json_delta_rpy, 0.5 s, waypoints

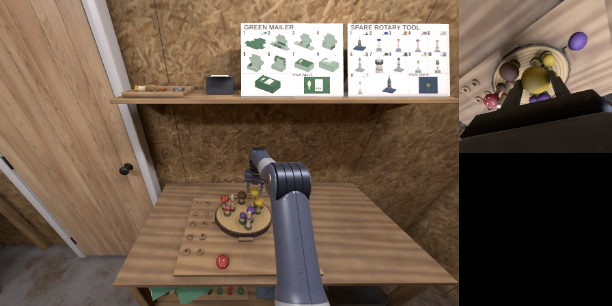R 651 9 177, -1 0 -100, -27 -96 0, 56. Base. Camera 33 152 760, 87 -1 -49, -1 -100 0

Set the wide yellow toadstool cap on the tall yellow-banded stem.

{"arm": {"position": {"x": -0.1, "y": -0.7, "z": -9.3}, "grip": 0.41}, "base": {"forward": 0.0, "left": 0.2, "turn_left": 0.0}}
